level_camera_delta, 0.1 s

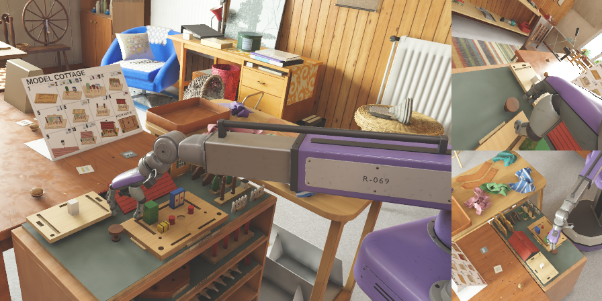R -195 596 826, 1 100 0, -97 1 24, 43, tips 15 18 122, 24 76 123, 6 77 123, -8 32 78, -18 32 71. Base. Camera 692, 5 43 90, 99 -10 0

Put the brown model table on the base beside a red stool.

R482516491499493501499t500500500i500500500m500500500r500500500l500500500
